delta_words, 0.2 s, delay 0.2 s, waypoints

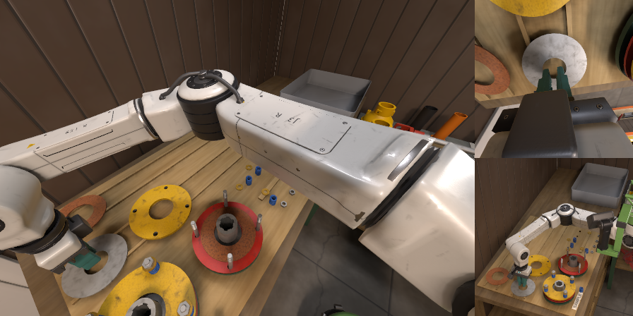R -329 429 125, 0 100 0, 78 0 -63, 14. Base. Camera 1302, 0 70 72, 100 0 0

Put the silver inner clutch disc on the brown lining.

R down 17 tipaway 0 B500500500
